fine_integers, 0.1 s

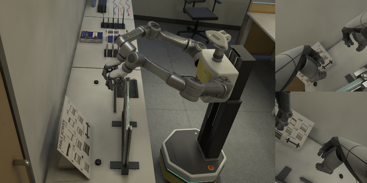R 756 17 299, -3 9 -100, 99 -10 -4, 25, tips 15 30 134, 26 71 135, 6 71 135, -11 43 71. L 743 179 353, -4 1 -100, -99 10 5, 24, tips 15 -30 134, 25 -71 135, 7 -71 135, -11 -43 71. Base. Camera 894 1442 1317, -17 -77 -61, -98 15 9
75612,1678,29864,-22662,-20474,-602,2506,1517,2985,13393,2561,7075,13530,646,7148,13538,-1068,4325,7110,74312,17898,35349,20871,-23088,-545,2442,1528,-3046,13389,2533,-7132,13549,668,-7083,13519,-1106,-4322,7086,0,0,0

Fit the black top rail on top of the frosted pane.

76117,-3179,27231,-22652,-20435,-474,2464,1527,2959,13392,2559,7081,13529,644,7155,13535,-1071,4324,7120,74602,12914,32881,20917,-22935,-603,2433,1556,-3036,13393,2532,-7087,13549,666,-7089,13516,-1110,-4364,7037,-13,4,2
